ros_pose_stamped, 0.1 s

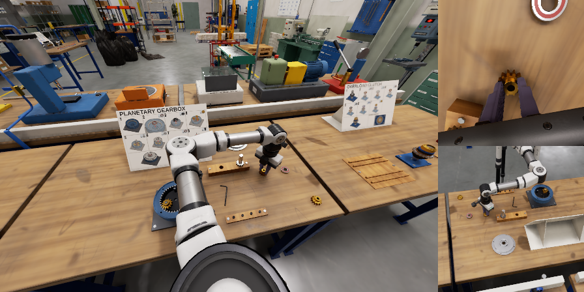R 732 -136 27, 0 -1 -100, -61 -79 1, 21. Base. Camera 252 13 605, 72 12 -68, 16 -99 0
pose: {position: {x: 0.7317, y: -0.1360, z: 0.0273}, orientation: {x: 0.946, y: -0.324, z: -0.001, w: 0.004}}
gripper: {position: 0.0209}
base: {forward: 0.0000, left: 0.0000, turn_left: 0.000}

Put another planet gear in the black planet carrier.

pose: {position: {x: 0.7148, y: -0.1124, z: 0.0503}, orientation: {x: 0.942, y: -0.337, z: -0.001, w: 0.004}}
gripper: {position: 0.0000}
base: {forward: 0.0001, left: 0.0001, turn_left: 0.000}
